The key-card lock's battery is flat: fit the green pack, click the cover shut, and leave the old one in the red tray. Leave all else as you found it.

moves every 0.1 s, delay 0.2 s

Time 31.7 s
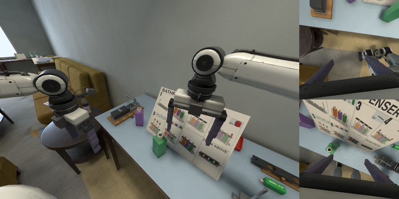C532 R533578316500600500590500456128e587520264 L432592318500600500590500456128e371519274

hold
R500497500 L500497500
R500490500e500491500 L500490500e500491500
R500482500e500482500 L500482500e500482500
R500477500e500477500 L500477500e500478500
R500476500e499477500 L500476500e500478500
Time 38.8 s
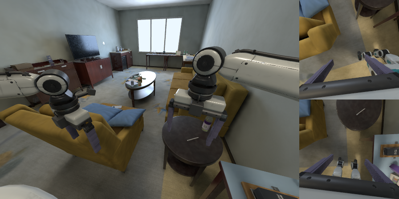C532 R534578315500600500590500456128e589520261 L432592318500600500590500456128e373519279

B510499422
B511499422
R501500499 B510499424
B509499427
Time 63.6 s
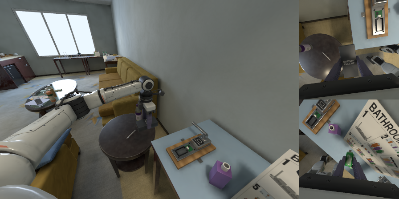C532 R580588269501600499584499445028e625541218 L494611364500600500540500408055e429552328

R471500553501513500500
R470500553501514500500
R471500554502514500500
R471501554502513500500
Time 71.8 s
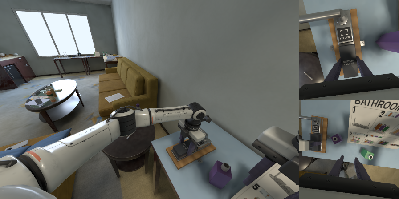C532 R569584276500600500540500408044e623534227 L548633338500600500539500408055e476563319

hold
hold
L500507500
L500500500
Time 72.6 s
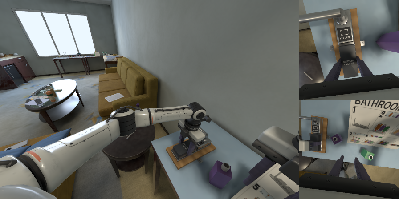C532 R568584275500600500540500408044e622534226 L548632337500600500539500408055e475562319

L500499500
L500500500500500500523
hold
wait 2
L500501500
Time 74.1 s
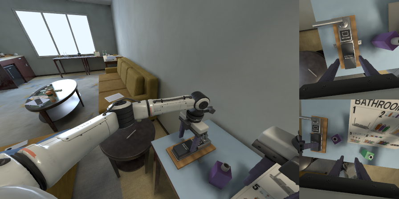C532 R568584276500600500540500408044e622534226 L545614336500600500539500408078e471554323

L478484486
L484491490
L490496494
L496498497
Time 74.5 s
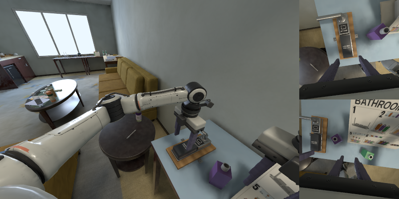C532 R568584276500600500540500408044e622534226 L537606330501600500539500408078e463553326

hold
hold
hold
hold
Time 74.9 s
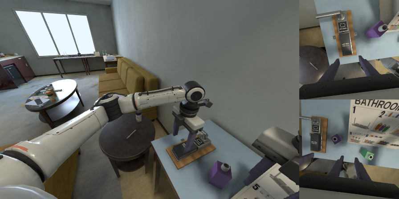C532 R568584276500600500540500408044e622534226 L536605329500600500539500408078e462553326

hold
hold
hold
hold
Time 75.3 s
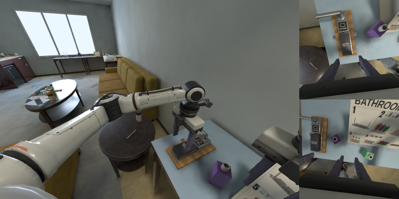C532 R568584276500600500540500408044e622534226 L536605329500600500539500408078e462553326

hold
hold
hold
hold
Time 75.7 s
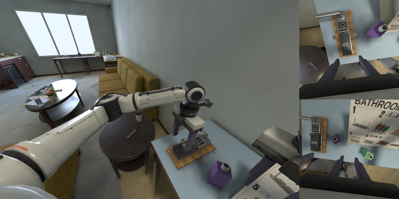C532 R568584276500600500540500408044e622534226 L536605329500600500539500408078e462553326

done
